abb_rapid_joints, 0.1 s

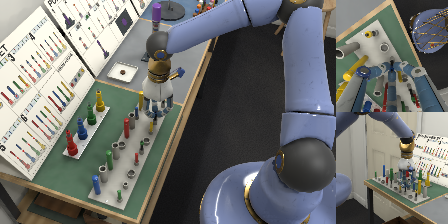R joints -104 -52 -113 113 -59 58 -101, 438 -195 64, 0 0 -100, -50 86 0, 8, tips 0 -12 147, 11 6 147, -10 6 147. Torso joints 532. Base. Camera 257 420 801, 15 -64 -75, -95 -31 7
MoveAbsJ [-103.6,-52.0,-113.2,112.8,-58.6,58.2,-100.9], vmax, fine, tool0;
g_MoveTo 8.2;
Set_thumb [0.0,-12.0,146.9];
Set_index [10.6,6.1,147.3];
Set_middle [-10.4,6.2,147.5];
Set_torso [532.2];
Set_base [0.0,0.0,0.0];

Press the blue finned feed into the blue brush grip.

MoveAbsJ [-102.9,-51.2,-111.9,112.6,-57.5,59.2,-101.6], vmax, fine, tool0;
g_MoveTo 0.0;
Set_thumb [0.0,-9.9,145.9];
Set_index [7.6,4.1,145.3];
Set_middle [-7.4,4.2,145.4];
